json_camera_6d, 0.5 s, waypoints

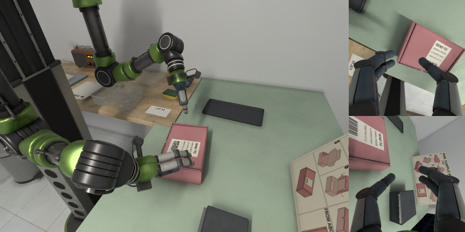R 18 132 503, 83 3 56, 48 -54 -69, 50, tips 0 -34 146, 12 33 147, -12 33 146. L 40 -42 745, 21 82 53, 8 53 -85, 50, tips 0 34 145, 12 -33 146, -12 -33 147. Base. Camera 588, -4 -80 -59
{"right": {"position": [0.018, 0.132, 0.503], "rotation": [-0.281, -0.838, 0.468, 0.482, -0.545, -0.686], "gripper": 0.050, "thumb": [0.000, -0.034, 0.146], "index": [0.012, 0.033, 0.147], "middle": [-0.012, 0.033, 0.146]}, "left": {"position": [0.040, -0.042, 0.745], "rotation": [0.975, -0.218, -0.048, 0.076, 0.527, -0.846], "gripper": 0.050, "thumb": [0.000, 0.034, 0.145], "index": [0.012, -0.033, 0.146], "middle": [-0.012, -0.033, 0.147]}, "base": [0.000, 0.000, 0.000]}

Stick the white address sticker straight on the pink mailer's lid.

{"right": {"position": [0.018, 0.132, 0.503], "rotation": [-0.281, -0.838, 0.468, 0.482, -0.545, -0.686], "gripper": 0.050, "thumb": [0.000, -0.034, 0.146], "index": [0.012, 0.033, 0.147], "middle": [-0.012, 0.034, 0.146]}, "left": {"position": [0.050, -0.067, 0.763], "rotation": [0.950, -0.312, 0.001, 0.164, 0.497, -0.852], "gripper": 0.051, "thumb": [0.000, 0.035, 0.145], "index": [0.012, -0.033, 0.146], "middle": [-0.012, -0.032, 0.146]}, "base": [0.000, 0.000, 0.000]}
